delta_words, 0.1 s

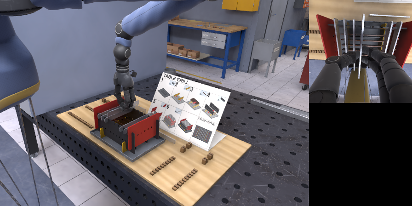R -139 527 1056, -1 100 2, 72 2 -70, 0, tips 0 -11 176, 15 11 178, -15 10 178. Base. Camera 725, 1 44 90, 100 -2 0

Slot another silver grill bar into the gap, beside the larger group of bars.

R right 1 down 10 near 7 ccw 2 open 1t500510495i500492497m500492496 B500500500
